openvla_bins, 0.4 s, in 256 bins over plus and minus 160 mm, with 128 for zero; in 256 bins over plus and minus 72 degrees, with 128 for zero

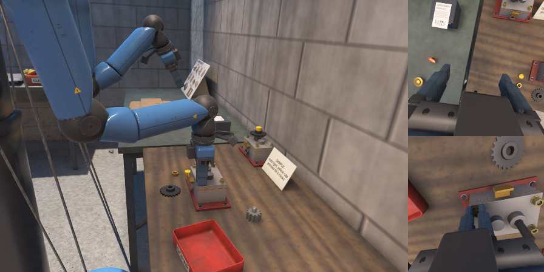R -8 133 854, -4 93 36, -21 -36 91, 12. L -105 -226 1131, 34 76 56, 25 50 -83, 94. Base. Camera 517, 4 -93 -36

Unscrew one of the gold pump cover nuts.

129 128 128 128 127 128 74 128 128 128 128 128 128 255 128 128 128
